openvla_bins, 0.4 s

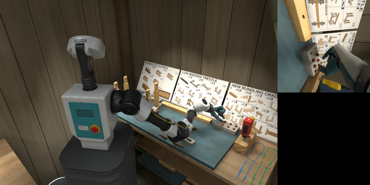R 573 182 1399, 68 73 -1, 48 -44 76, 14, tips 15 26 124, 15 67 125, 7 43 75, -10 40 66, -22 39 60. Base. Camera 960, -7 -88 -47

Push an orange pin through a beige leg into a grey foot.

129 140 134 127 128 128 37 128 128 128 128 128 128 128 128 128 128 128 128 128 128 128 128 128 128
